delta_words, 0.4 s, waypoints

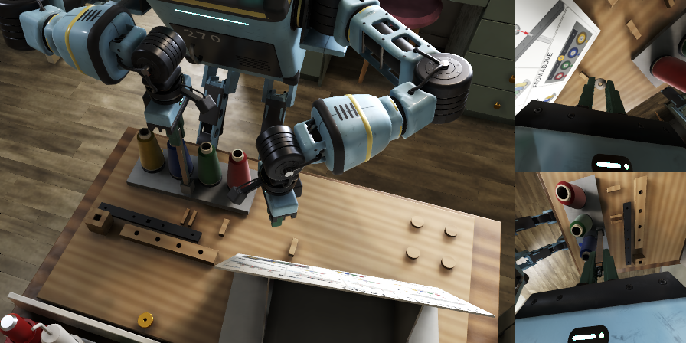R -159 741 616, 1 100 0, -27 0 -96, 11. L 36 847 496, -2 100 0, -24 -1 97, 20. Base. Camera 966, 0 81 58, 100 0 0

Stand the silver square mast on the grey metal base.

R down 20 cw 1 close 11 L up 1 near 1 tipaway 0 close 20 B500500500
